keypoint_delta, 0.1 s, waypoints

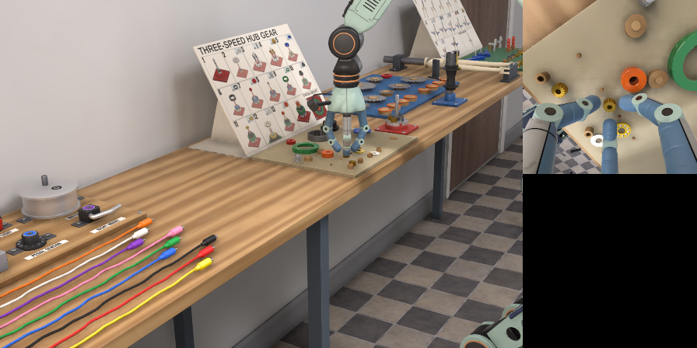R 180 518 1647, 0 100 0, 8 0 100, 26, tips 0 -21 147, 18 10 147, -18 10 147. Base. Camera 551, -1 33 94, 100 4 0

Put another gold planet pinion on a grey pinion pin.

R500508500501500513499500487t500507500i495497500m505497500 B500500500
